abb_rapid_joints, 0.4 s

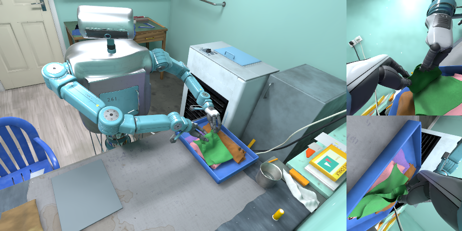R joints 79 -20 -94 57 -106 26 89, 473 321 91, 71 55 -45, -70 63 -33, 1, tips 13 38 126, 21 51 126, 2 56 128. L joints -31 51 22 117 -30 6 84, 457 397 102, 70 -20 -68, -67 12 -73, 0, tips 18 -39 125, 23 -52 126, 3 -44 124. Torso joints 267. Base. Camera 945 -253 814, -62 46 -64, 53 84 9
T_ROB_R: MoveAbsJ [79.4,-20.3,-94.5,57.3,-105.9,25.9,89.1], vmax, fine, tool0;
T_ROB_R: g_MoveTo 0.6;
T_ROB_R: Set_thumb [13.4,37.6,125.7];
T_ROB_R: Set_index [20.8,50.9,125.6];
T_ROB_R: Set_middle [1.7,55.7,128.3];
T_ROB_L: MoveAbsJ [-31.4,50.7,22.2,117.2,-29.5,5.6,84.3], vmax, fine, tool0;
T_ROB_L: g_MoveTo 0.0;
T_ROB_L: Set_thumb [17.6,-39.2,124.9];
T_ROB_L: Set_index [23.1,-52.4,126.3];
T_ROB_L: Set_middle [3.0,-44.3,124.0];
Set_torso [266.9];
Set_base [0.0,0.0,0.0];

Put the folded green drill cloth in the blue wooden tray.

T_ROB_R: MoveAbsJ [76.2,-20.3,-93.3,57.5,-109.9,27.2,87.1], vmax, fine, tool0;
T_ROB_R: g_MoveTo 0.5;
T_ROB_R: Set_thumb [18.1,66.6,112.8];
T_ROB_R: Set_index [19.6,34.4,117.9];
T_ROB_R: Set_middle [4.6,40.2,120.6];
T_ROB_L: MoveAbsJ [-31.6,47.0,22.2,115.5,-30.7,8.9,82.4], vmax, fine, tool0;
T_ROB_L: Set_thumb [17.8,-64.5,113.8];
T_ROB_L: Set_index [18.6,-31.7,116.5];
T_ROB_L: Set_middle [4.6,-38.7,120.4];
